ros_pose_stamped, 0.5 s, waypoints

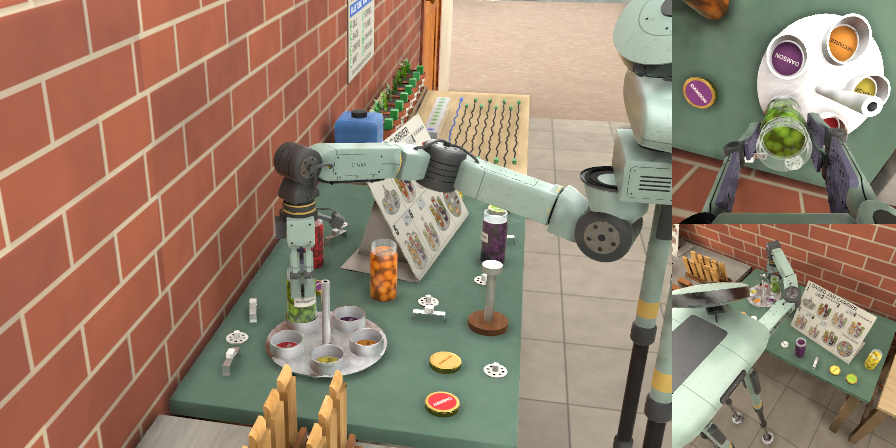R 807 186 109, 0 0 -100, -32 95 0, 57. Base. Camera 416 1539 848, 21 -89 -40, -97 -23 -1
pose: {position: {x: 0.8074, y: 0.1865, z: 0.1086}, orientation: {x: -0.162, y: 0.987, z: 0.001, w: 0.000}}
gripper: {position: 0.0571}
base: {forward: 0.0000, left: 0.0000, turn_left: 0.000}

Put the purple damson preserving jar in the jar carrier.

pose: {position: {x: 0.8074, y: 0.1864, z: 0.1190}, orientation: {x: -0.162, y: 0.987, z: 0.001, w: 0.000}}
gripper: {position: 0.0679}
base: {forward: -0.0001, left: -0.0002, turn_left: 0.000}
